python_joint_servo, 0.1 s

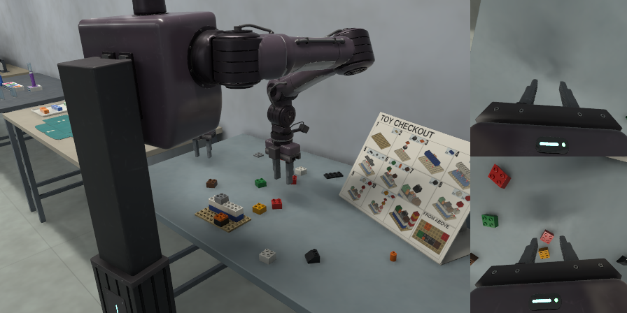R joints 87 25 -115 98 -64 -7 -4, 429 -86 98, 0 0 -100, -24 -97 0, 44. L joints 85 42 -126 66 -52 12 -45, 538 369 51, 0 -1 -100, 29 -96 1, 44. Torso joints 871. Base. Camera -574 -754 658, 70 61 -37, 63 -77 -7
right.servo_j([1.517, 0.429, -2.007, 1.713, -1.122, -0.115, -0.063])
right.gripper.move(0.044)
left.servo_j([1.490, 0.742, -2.191, 1.148, -0.915, 0.207, -0.783])
left.gripper.move(0.044)
torso.move(0.871)
base.move(0.000, 0.000, 0.000)

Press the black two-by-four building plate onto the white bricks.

right.servo_j([1.523, 0.470, -2.019, 1.608, -1.103, -0.063, -0.169])
